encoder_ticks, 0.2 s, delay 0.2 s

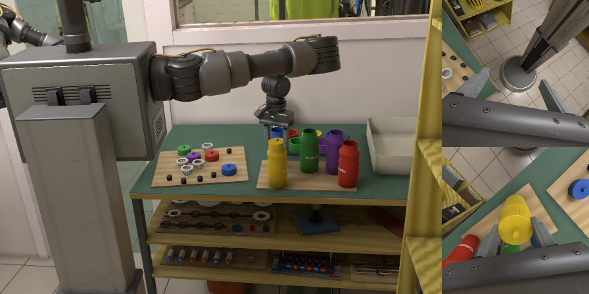R joints 97 72 -112 112 -75 -3 157, 402 -488 172, 0 0 -100, 48 88 0, 57. L joints 113 27 -125 125 -28 31 -127, 326 81 289, -49 -42 -77, -65 76 0, 95. Torso joints 926. Base. Camera -1056 -476 830, 90 11 -41, 9 -99 -7
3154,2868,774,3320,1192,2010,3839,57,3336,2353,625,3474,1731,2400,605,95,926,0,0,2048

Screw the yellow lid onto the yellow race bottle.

3154,2868,774,3320,1192,2010,3840,77,3335,2354,625,3475,1731,2399,604,95,927,0,0,2048
